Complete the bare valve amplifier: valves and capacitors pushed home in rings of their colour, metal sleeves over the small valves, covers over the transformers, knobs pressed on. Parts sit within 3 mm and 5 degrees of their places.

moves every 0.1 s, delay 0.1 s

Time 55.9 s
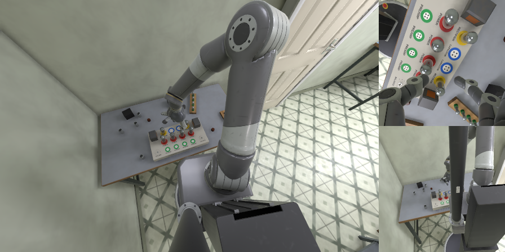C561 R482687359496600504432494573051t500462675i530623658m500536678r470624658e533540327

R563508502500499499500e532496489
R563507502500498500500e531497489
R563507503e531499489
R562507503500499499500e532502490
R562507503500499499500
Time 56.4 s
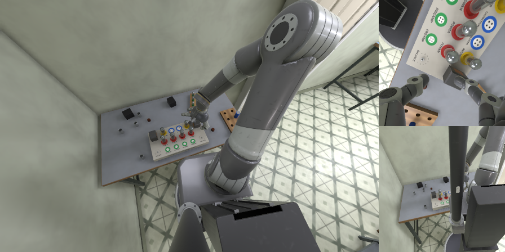C561 R517691360496600504430494571051t500462676i530624657m500536678r470625657e552538320

R563507503500498499500
R563507503
R562507503500499499500
R562507503500499499500
R562507503500499499500
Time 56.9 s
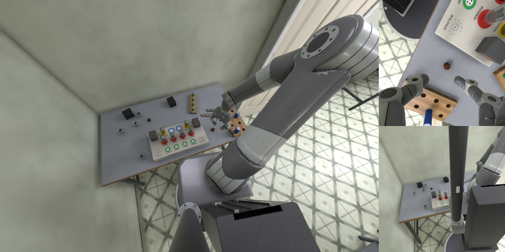C561 R552696362496600503427495569051t500462676i530624657m500536678r470625657e571541313

R562507503500499499500e535514484
R562509503500498499500
R559512502
R551514502500499499500
R532518502
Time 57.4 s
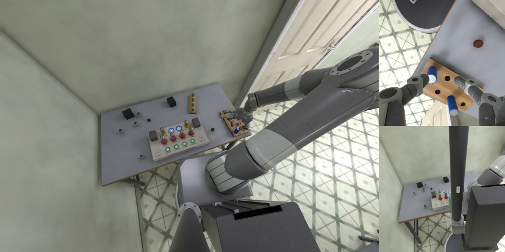C561 R586701363496600503426495567051t500462676i530624657m500536678r470625657e590550305

R513520501
R502513501
R499503500
hold
R499499500500500500500
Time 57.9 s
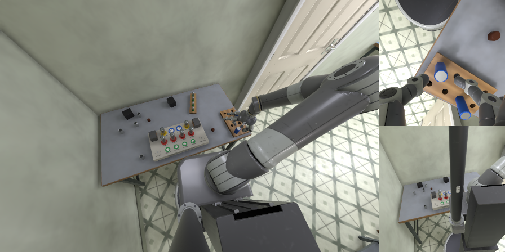C561 R592707363497600503425495566051t500462676i530624657m500536678r470625657e596556306

hold
hold
R500506500t500505500m500496500
R500513500
R500516500t500505500m500496500
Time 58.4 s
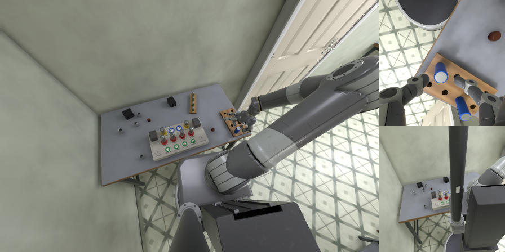C561 R592708363497600503425495566050t500462676i530624657m500535678r470625657e596556307

R500515500t500505500m500496501
R500511500t500505500m500496501
R501507500t500505500m500495500
Rt500505500m500494500
Rt500505500m500494500
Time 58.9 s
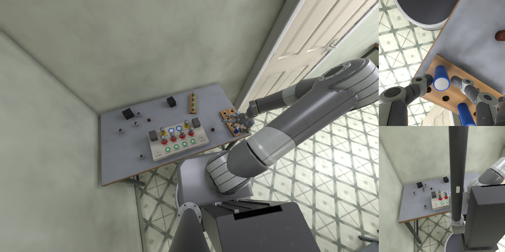C561 R592716363496600503425495566034t500470676i530624657m500528678r470625657e597561312

R499500500t500505500m500494500
Rt500501499m500498499
Rt500504499i500498502m500494498r500498502
R500498500t500507498i500495505m500490496r500493506
R500487500t500508498i500493506m500488496
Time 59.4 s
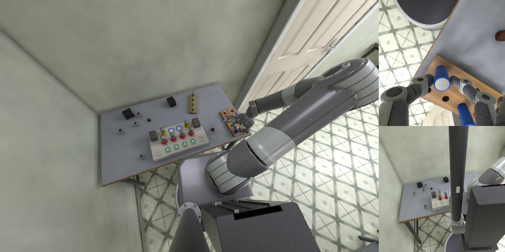C561 R591716363497600503425495566029t500473676i530624658m500525678r470624658e597561312

R497475500i500492506m500488496r500492506
R483464500t500508497i500492506m500488496r500492506e487476482
R468458499i500492506r500492506
R455462499i500492505r500492505
R446470500i500492505r500492505
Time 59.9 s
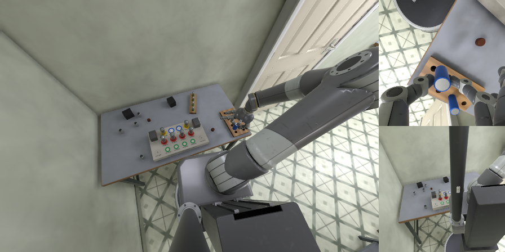C561 R582698363497600504425496566027t500474676i530612667m500524678r470612667e591550305

R441477500i500492505r500492505
R440481500i500492505r500492505
R439484499i500492505r500492505e472487505
R439485499e474490506
R439486500e473491507
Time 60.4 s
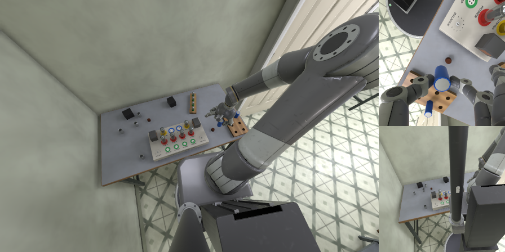C561 R549687363497600503425496566027t500474676i530600674m500524678r470600674e572538306

R439486500e473492507
R439486500i500499500r500500499e474494507
R440486499e476496507
R440486499
R439486500i500498501r500497501
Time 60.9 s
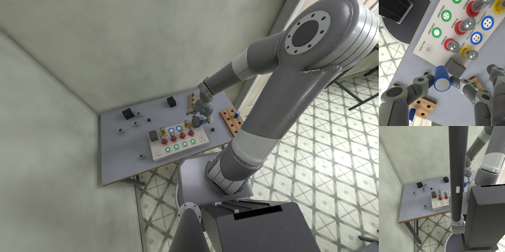C561 R515679363497600503425496566027t500474676i530598675m500524678r470598675e556534310

R438488500
R438490500
R439497500
R440505500e475514529
R446520500e473521535
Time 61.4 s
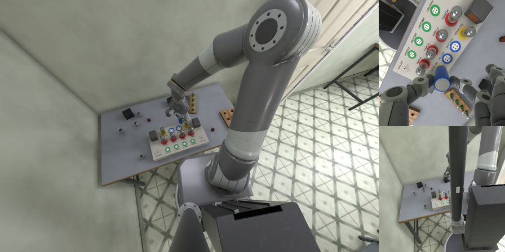C561 R481675363497600503425496566027t500474676i530596676m500524678r470595676e541535319

R456533500
R472544500
R487549499
R497542499
R500529500
